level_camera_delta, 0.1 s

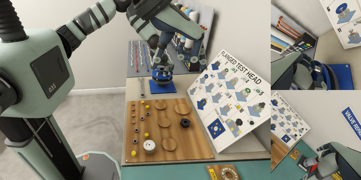R 80 146 277, -1 100 0, 99 1 -12, 61, tips 13 -11 103, 13 89 104, 5 37 62, -9 34 56. L 172 472 784, 3 100 2, -70 4 -71, 18, tips 14 -18 90, 14 -61 91, 5 -37 62, -8 -33 57. Base. Camera 573, -4 59 81, 100 6 0

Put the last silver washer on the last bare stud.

R500500500500500500499t500500500i500499501m500500500r500500500 L501501501500500500501t500500500i500500500m500500500r500500499 B500500500
